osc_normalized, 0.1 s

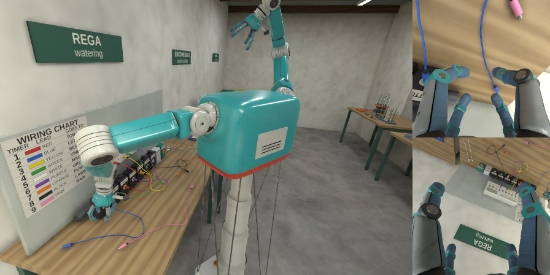R 286 -183 876, 57 28 -77, -26 95 15, 126, tips 0 -73 123, 72 0 123, 0 72 123, -72 0 123. L 254 587 120, 11 16 -98, -97 -21 -14, 50, tips 0 31 124, 31 0 123, 0 -32 124, -31 0 123. Base. Camera -561 677 777, 73 -58 -36, -60 -80 5

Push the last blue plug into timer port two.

[0.000, 0.000, 0.000, 0.000, 0.000, 0.000, -1.00, 0.000, 0.000, 0.000, 0.000, 0.000, 0.000, 0.000, 0.000, 0.000, 0.000, 0.000, 0.000, 0.045, 0.139, -0.052, 0.012, -0.002, 0.119, 0.21, 0.000, 0.000, 0.000, 0.000, 0.000, 0.000, 0.000, 0.000, 0.000, 0.000, 0.000, 0.000, 0.000, 0.000, 0.000]
